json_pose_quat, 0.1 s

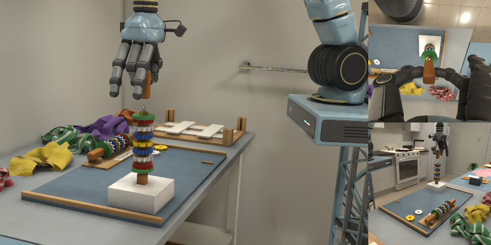R 611 236 1098, 0 0 -100, 32 95 0, 18, tips 0 -23 157, 30 99 175, 0 18 159, -30 95 176. Camera 495 1294 1243, 1 -98 -22, -100 -2 4
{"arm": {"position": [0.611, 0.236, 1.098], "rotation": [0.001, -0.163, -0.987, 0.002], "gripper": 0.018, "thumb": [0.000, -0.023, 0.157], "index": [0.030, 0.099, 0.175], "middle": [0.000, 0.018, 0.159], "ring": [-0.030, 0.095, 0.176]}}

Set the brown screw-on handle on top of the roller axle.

{"arm": {"position": [0.611, 0.236, 1.094], "rotation": [0.000, -0.165, -0.986, 0.000], "gripper": 0.003, "thumb": [0.000, -0.012, 0.152], "middle": [0.000, 0.000, 0.150]}}
